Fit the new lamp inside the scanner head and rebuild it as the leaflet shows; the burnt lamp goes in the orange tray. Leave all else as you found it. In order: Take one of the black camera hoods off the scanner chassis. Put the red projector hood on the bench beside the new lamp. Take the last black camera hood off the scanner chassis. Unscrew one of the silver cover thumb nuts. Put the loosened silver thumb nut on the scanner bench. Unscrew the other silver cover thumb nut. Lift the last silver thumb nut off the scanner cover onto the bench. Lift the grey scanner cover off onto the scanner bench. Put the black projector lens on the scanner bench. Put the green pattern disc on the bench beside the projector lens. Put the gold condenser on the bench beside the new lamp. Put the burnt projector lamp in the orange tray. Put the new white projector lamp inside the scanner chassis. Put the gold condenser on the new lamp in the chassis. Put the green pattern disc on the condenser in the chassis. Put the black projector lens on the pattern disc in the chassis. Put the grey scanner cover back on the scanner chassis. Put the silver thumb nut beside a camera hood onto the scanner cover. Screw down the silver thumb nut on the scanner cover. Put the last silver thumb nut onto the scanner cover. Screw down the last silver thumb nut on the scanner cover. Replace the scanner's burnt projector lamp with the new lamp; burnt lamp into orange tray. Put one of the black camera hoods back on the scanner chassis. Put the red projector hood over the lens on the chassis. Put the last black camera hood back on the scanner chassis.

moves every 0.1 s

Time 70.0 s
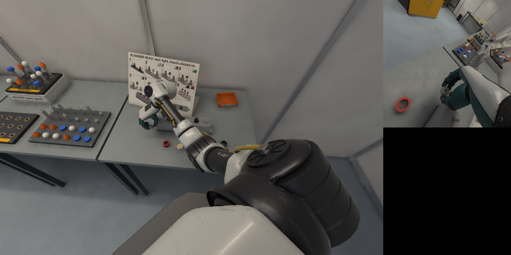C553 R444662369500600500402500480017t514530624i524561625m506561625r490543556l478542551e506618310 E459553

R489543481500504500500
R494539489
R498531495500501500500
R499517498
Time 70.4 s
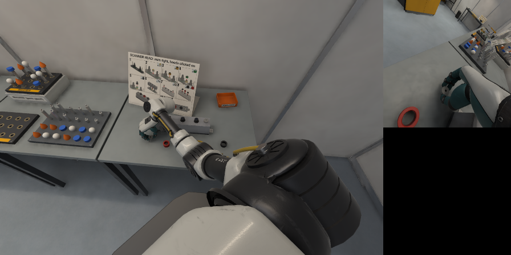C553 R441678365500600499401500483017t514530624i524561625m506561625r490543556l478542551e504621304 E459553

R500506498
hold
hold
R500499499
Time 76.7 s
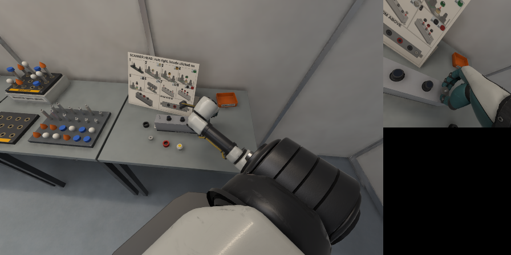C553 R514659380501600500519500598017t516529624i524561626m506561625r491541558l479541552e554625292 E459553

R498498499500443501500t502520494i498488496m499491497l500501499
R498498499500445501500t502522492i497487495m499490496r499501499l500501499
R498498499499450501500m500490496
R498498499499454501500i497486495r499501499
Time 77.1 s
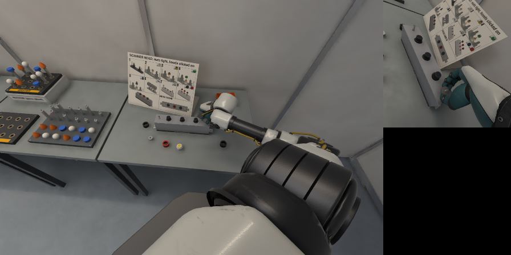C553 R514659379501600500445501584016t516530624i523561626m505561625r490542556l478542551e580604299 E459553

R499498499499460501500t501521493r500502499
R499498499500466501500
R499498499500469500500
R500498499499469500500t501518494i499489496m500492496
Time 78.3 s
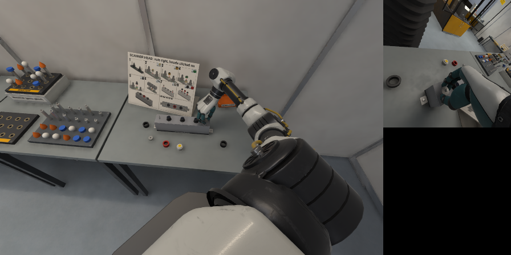C553 R514659379499600500421499439016t515529624i525561626m506561625r490543556l478542551e556604321 E459553

R501498498500491499500t501521493i497487496m499490496
hold
R501498498500500499500t500515496i498490497m500494498
hold
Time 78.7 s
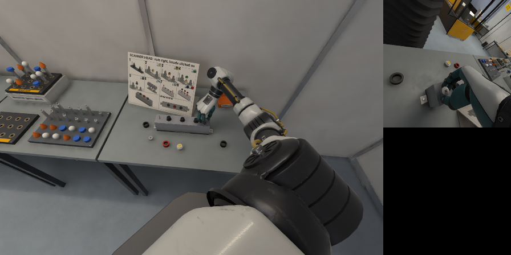C553 R514659379499600500423499436017t515529624i524561626m506561626r490543556l478542551e553604322 E459553

hold
R501496499500503499500t501510497i499494498m500496498
R501494499501509500500t500503500i500498500m500499500
R501495499501525500500t500499500i500501500m499501500
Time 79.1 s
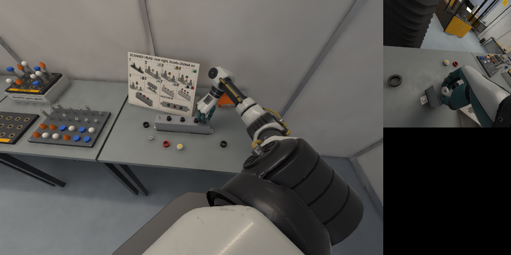C553 R514658379500600500417500444019t514528625i525562627m506563626r490543556l478542551e556604321 E459553

R501496499501540500500t500496500i499503500m499503500
R500496499501547500500t500494499i500507499m500506499r500499501l500500501
R499497499501545500500t501496500i499507499m501505499r500498504l501498503
R498498499500542501500t501500500i499505499r500499503l501498505
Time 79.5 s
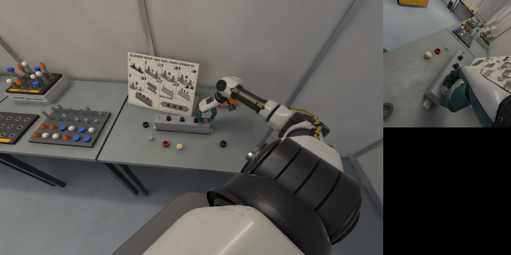C553 R514658379501600500400501504031t515524624i524569626m506569625r490542558l479540553e575595314 E459553

R498498499500538501500i499501500m500501500r500499506l500499503
R497498499501534501500i500498500
R497499499501532501500m500499500l500500502
R498499499501531501500r500500502
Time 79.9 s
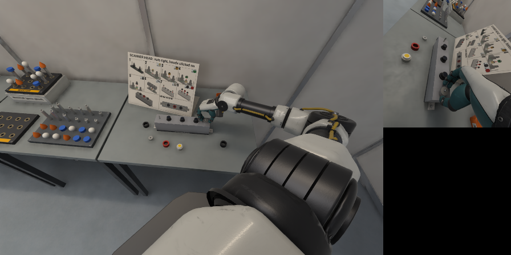C553 R514658379500600500414501551028t515525624i524568626m506569625r490541563l478540556e585588310 E459553

R498498499501531501500r500500502
R498498498501533500500r500500502l500500502
R499499499500539500500
R499499500500546500500r500499501
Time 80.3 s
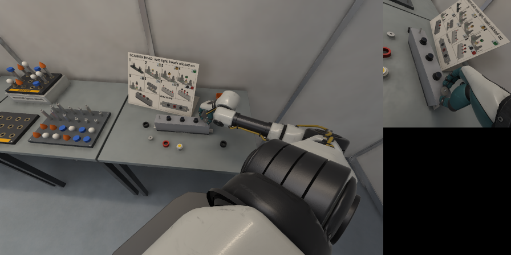C553 R514658379500600499451500587028t515525624i524568626m506568625r490541565l478540558e584597302 E459553

R499499500501551500500l501500501
R499499500501554499500
R499499500500556499500
R498499499500557499500l500499501
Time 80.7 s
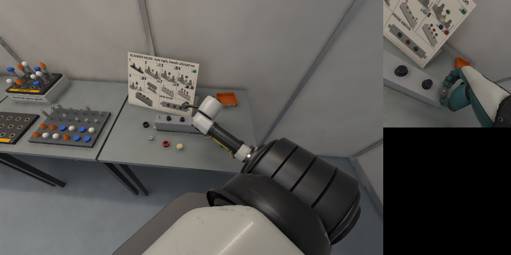C553 R514658380499600500527500596028t515525624i524568626m506568625r490540566l479540559e561622293 E459553

R498500499499556499500
R498500499499554499500
R498500499499543499500
R498502499500530499500
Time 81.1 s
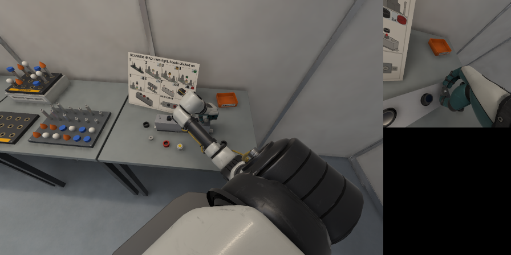C553 R514658379499600500582500557028t515525624i524568626m506568625r490540566l479539560e535628296 E459553

R500502499500516499500
R500500498
hold
hold
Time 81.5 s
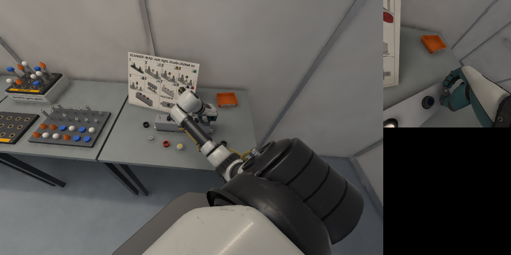C553 R514659379500600500587500549028t515525624i524568626m506568625r490540566l479539560e531628298 E459553

Rt500503500i500496500m500496500
Rt500504500i500494500m500495500
Rt500504500i500494500m500495500
Rt500504500i500494500m500495500
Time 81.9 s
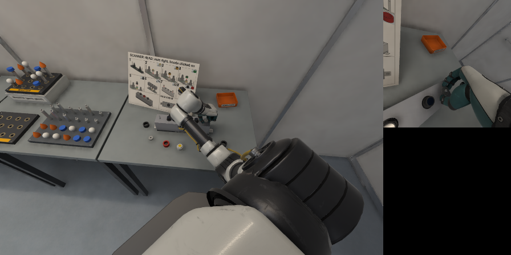C553 R514659379500600500587500549020t515528625i524563626m506563626r490540566l479539560e531628298 E459553

Rt499500500i500498500m500499500
Rt500506498i499496498m500497498l500500499
Rt501513496i498494497m500495497r500500497l501500497
Rt502518495i498491497m500492497
R499498499500499500500t502516495r500500497l501501497
R500498499500483500500r500500497l501500497
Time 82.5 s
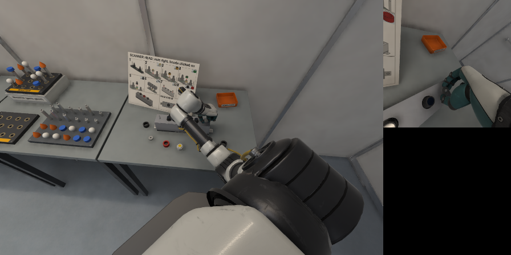C553 R514659379500600500587500550017t515530624i524562625m507562625r490540563l479539557e531628298 E459553

R500498500500463500500r500500497l501500498
R500498500500451500500i499491497r500500497l500500498
R500498499500448500500
R499498499500448500500t501516495r500501497l500500498
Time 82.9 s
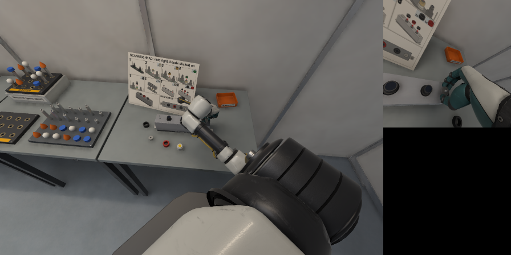C553 R514659380501600500541500591017t516530624i524562625m506561625r490540560l479539554e550627292 E459553

R499498500500448500500
R498498500499447501500l500501498
R498498499499447501500
R498498499499452501500t500516495r499501499
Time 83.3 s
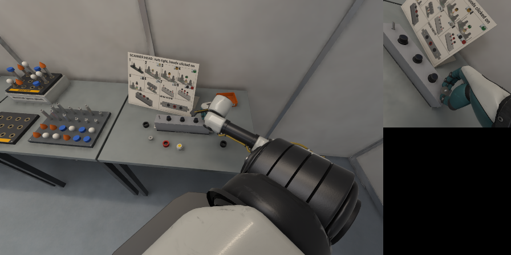C553 R514659379501600500466500594017t516530624i524562625m506561625r491541557l479540552e577608297 E459553

R498498499500458501500
R498498499500462501500m499493497r499501499l500501499
R499498499499466501500
R499499499499468500500t500513496i499493498m500494497r500502499l500501499
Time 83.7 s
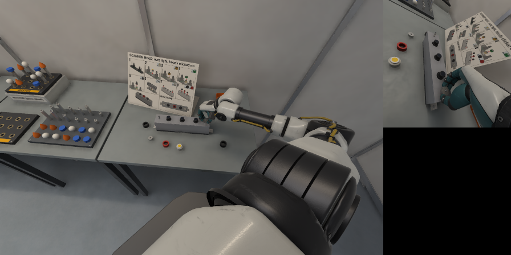C553 R514659379500600500421500561017t515530624i524562625m506562625r490542556l478541551e585591307 E459553

R499499499500468500500t500510498i499494499m500495498
R500498499500468500500m500496498
R500498499499467500500t500511497
R500499499499463500500t500512497m500495498
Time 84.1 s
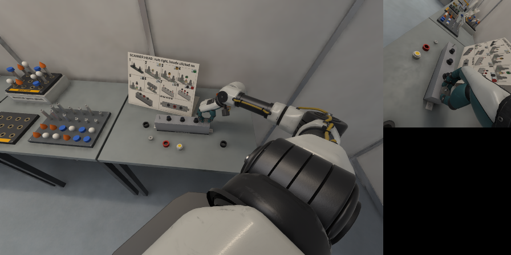C553 R514659379500600500402500519017t515530624i524562626m506562625r490543556l478542551e581591312 E459553

R500499499499458500500t500513496i498492497m500494497
R500499499500453500500m500493497
R499499499500450500500t500515496i498490497m500492497
R499498498500456499500
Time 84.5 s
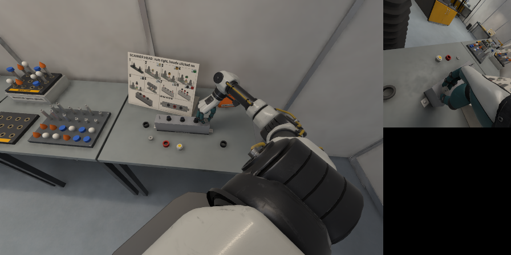C553 R514659379499600500411499455017t516531624i524562626m506562625r490543556l478542551e562602319 E459553

R499498498499474499500t500515495
Ri499492497
hold
hold
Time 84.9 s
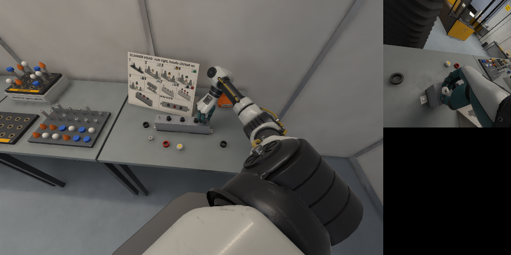C553 R514659379499600499423499436017t515530624i524561625m506561625r490543556l478542551e553604322 E459553

R500496499501503499500t500510498i499495499m500496499
R500495499501509499500t500502500i500499500m500499500
R501495499501525500500t500498500i500502500m500502500
R501496499501541500500t500496500i500503500m500503500
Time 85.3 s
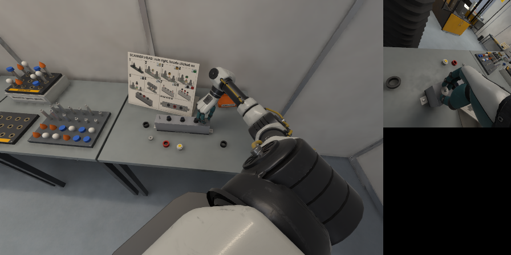C553 R514658379500600500413500450020t515528625i525563626m506563626r490543556l478542551e560603320 E459553

R501496499501546500500t500496499i499504499m500504499
R500498498500545501500t500498500i499502500
R499498499500542501500
R498499499501538500500i500502500m500501500r500499501l500500501
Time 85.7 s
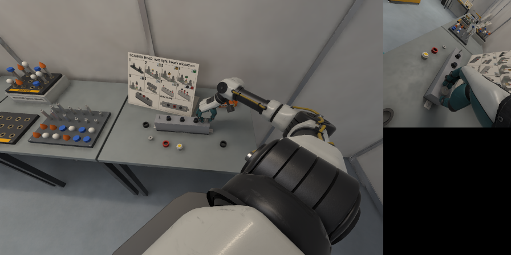C553 R514658379501600499401501512027t515525624i524567626m506567625r490543556l478542551e579592313 E459553

R498499499501534500500r500498504l500499503
R498499499501531501500m500501501
R498498499501531501500r500499507l501498505
R498498499501531501500r500499505l500500503
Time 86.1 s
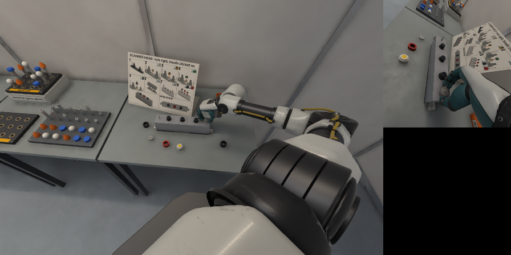C553 R514658379500600500417500556028t515525624i524568625m506568625r490541561l478540554e586588309 E459553

R499499499500533500500r500499504l500500503
R499500499500538500500r500500502
R499499500501543500500r500500502l501500502
R499499500501549499500
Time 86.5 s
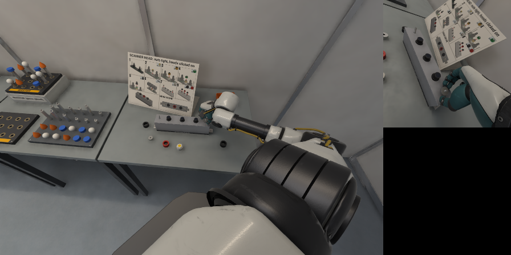C553 R514658379499600500458500591028t515525624i524568625m506568626r490540565l478540557e581603300 E459553

R499499500500554499500
R498499500500556500500l500499501
R498499500500556499500
R499500499499556499500
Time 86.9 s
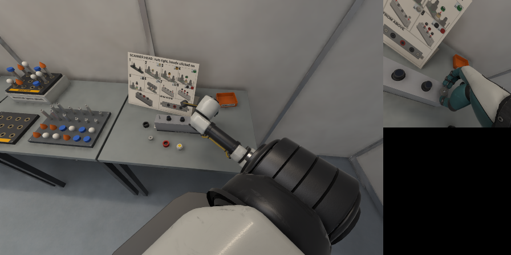C553 R514657380499600501535500594028t515525624i524568625m506568626r490540566l478539559e554625293 E459553

R499500499499555499500
R499500499500545499500l501500501
R498502498500532499500
R499502498499517499500
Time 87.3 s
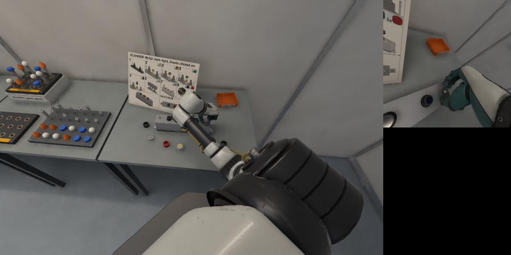C553 R515658379499600501584500554028t515525624i524568625m506568626r490540566l479539560e533628297 E459553

hold
hold
Rt500503500i500498500m501497500
Rt500505500i500495500m501495500
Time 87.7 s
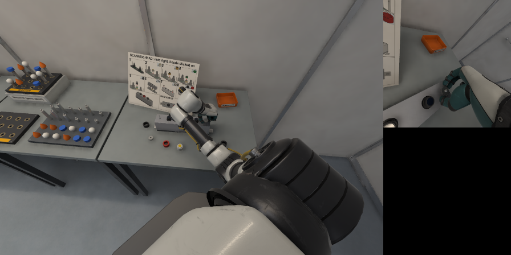C553 R514659379500600500587500549027t515526624i524568625m506567626r490540566l479539560e531628298 E459553

Rt500505500m500494500
Rt500505500i500495500m500494500
Rt500499500i500495500m500499500
Rt501505498i499498499m500497498l500500499
Rt501513496i499496498m499494497r500500497l500500498
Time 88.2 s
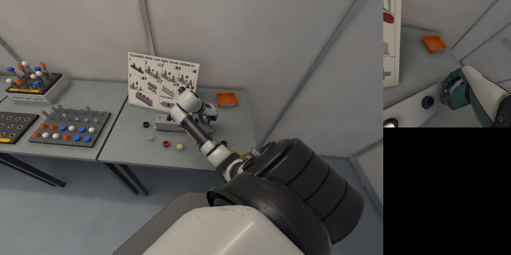C553 R514659379500600500587500550020t515528625i524563626m507563626r490540566l479539560e531628298 E459553

Rt501516496i499495498m499493497l500500497
Rt501512497i499495499m500494498r500500497
R500498499500485500500r500500497l501501497
R500499500500465500500r500500497
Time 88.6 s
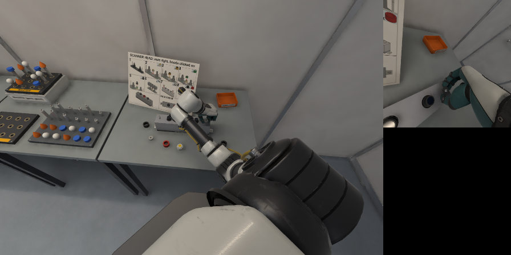C553 R514659379500600500583500556018t515530624i524563625m506563626r490540562l479540556e533628297 E459553

R500499499500452500500m500493497r500500497l501501498
R500498499500448500500t501513496i499495498r500500497l500500498
R499499500500447500500t501515496i499494498m499493497l500500498
R499499500500447500500t500517495i499493498m499493497r500501497l500500498
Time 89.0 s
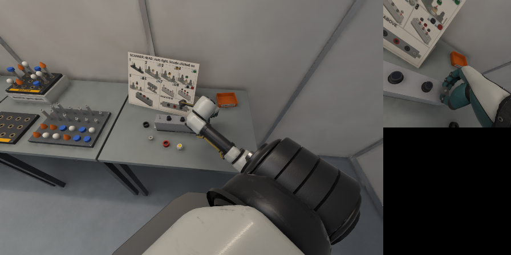C553 R514659380501600500525500597017t516530624i523563625m506561625r490540559l479540553e556625292 E459553

R499498500500448501500l500501498
R498498499500447501500
R498499499499452501500t499516495r499501499
R498499500499458501500
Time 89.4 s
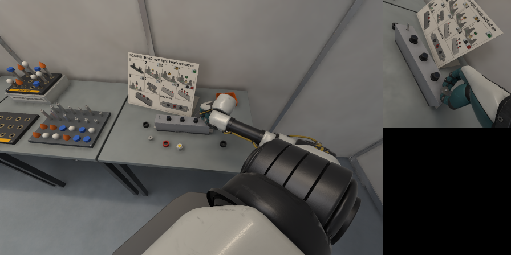C553 R514659379501600500453500588017t516531624i523563625m506562625r490541557l478541551e581603300 E459553

R498498500499461501500
R498498500500465501500m500492497r500502499
R499499500500467500500
R499499500500469500500
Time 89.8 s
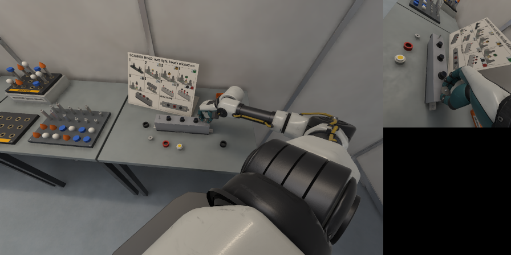C553 R514659379500600500415500553017t515530624i523563625m505562625r490543556l478541551e585590308 E459553

R499499499499468500500
R499499499499467500500
R499499499499464500500
R500499499500458500500t498516495l500501500
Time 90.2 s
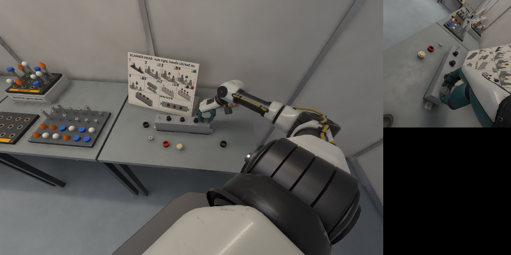C553 R514659379500600500400500507017t516531624i523563625m505562625r490543556l478541551e578594313 E459553

R500499499500453500500
R499499499500450500500
R499498498499454499500
R499498498499472499500
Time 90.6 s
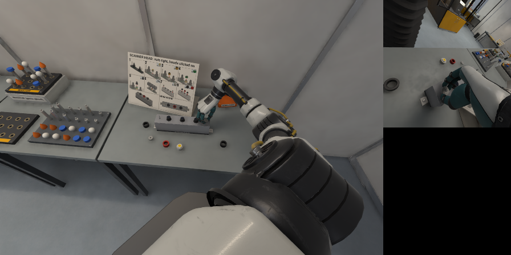C553 R514659379499600501418499443017t515531624i523563625m505562625r490543556l478542551e557604321 E459553

hold
hold
R500497498500503499500t499514496m500493498
R500495498500509499500t500506498i500497499m500497499
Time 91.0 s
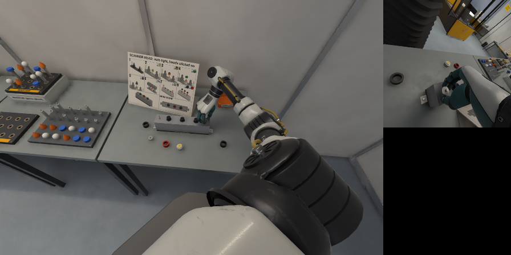C553 R514658379499600500422499437017t514530624i523562625m505562625r490543556l478542551e553604322 E459553

R500496499501526499500t501500500i500501500m500501500
R500496499501541499500t501498500i500503500m500502499
R500496499501547500500t500496500i500505500m500504500
R500497499501545500500m500503500
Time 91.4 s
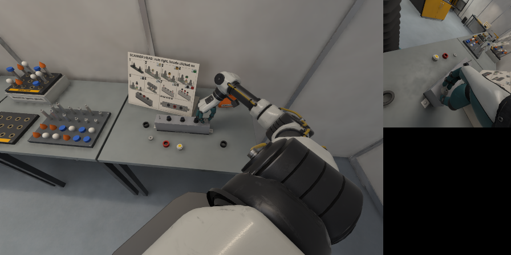C553 R514658379501600500402501481023t515527624i524566625m506565625r490543556l478542551e571598316 E459553

R500499499501542500500t500498500m500504500r500499501l500499501
R499499499501538501500r500499502l500500503
R498499499501534501500r500498506l500499504
R498499499500532500500m501500500r500499504l501498506
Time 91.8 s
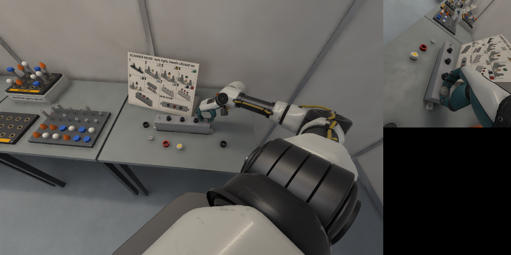C553 R514658379501600500407501537028t514525624i524568625m506568625r490542559l478542554e584588311 E459553

R498499499500531500500r500499507l501498504
R498499499501531500500r500499505l500500502
R499499499501532501500r500499503l500500502
R499499500501537500500r500500501
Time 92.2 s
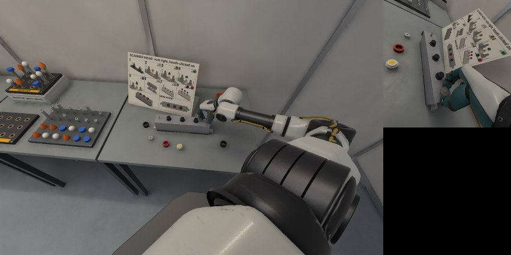C553 R514658379500600499432500574028t514525624i524568625m507568625r490540565l478540558e585593305 E459553

R499499500501542500500r500500501l501499502
R499498500501547500500l501499501
R499499500500552499500
R499499500500555499500
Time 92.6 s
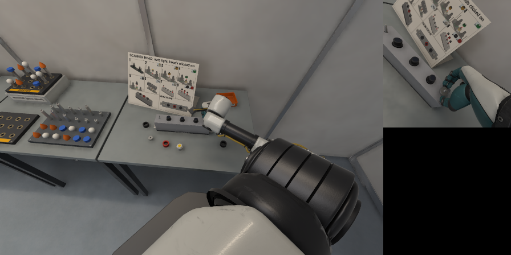C553 R514657380499600500493500600028t515525624i524568625m507568625r490540566l479539560e570616295 E459553

R498500499500556499500
R498500499500556499500
R498499499499555499500
R499500499499546499500
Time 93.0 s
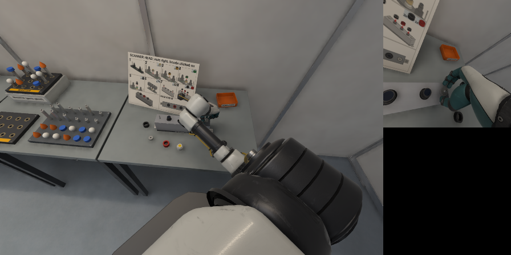C553 R514658380499600500567500574028t515525624i524568625m507568625r490540566l479539560e540628295 E459553

R499502499500532499500
R499502499500518499500
R499500498
R500499498499502500500
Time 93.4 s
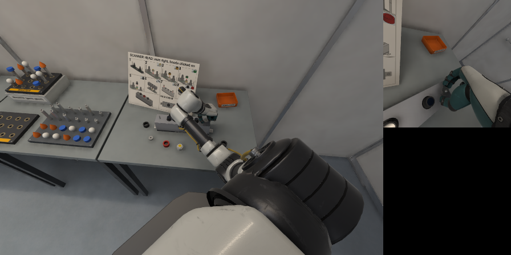C553 R514659379500600500587500550028t515525624i524568625m507568625r490540566l479539560e531628298 E459553

hold
Rt500501500i500499500m500499500
Rt500505500i500495500m500495500
Rm500495500
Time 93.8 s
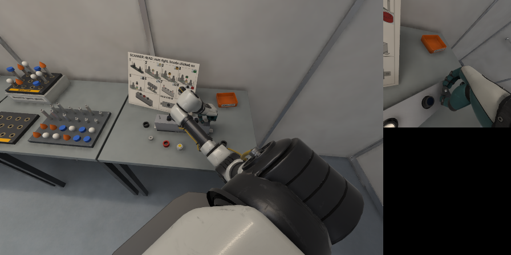C553 R514659379500600500587500549025t515527624i524566625m507566625r490540566l479539560e531628298 E459553

Rt500505500i500495500m500495500
Rt501500500i500495500m500495500
Rt501503499i499498499m500498499
Rt501510497i499496498m499496498r500500498l500500498
Rt501517495i499494498m499494497r500500497
